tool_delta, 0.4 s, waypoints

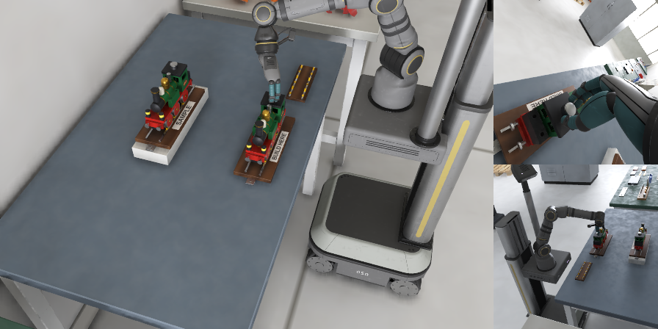R 64 906 1099, -1 100 1, 10 2 -99, 25, tips 12 20 105, 20 58 105, 5 58 105. Base. Camera 1061, -1 74 68, 100 1 0

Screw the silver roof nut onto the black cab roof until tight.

R501500501498500396501t501499500i500500500m500500500 B500500500
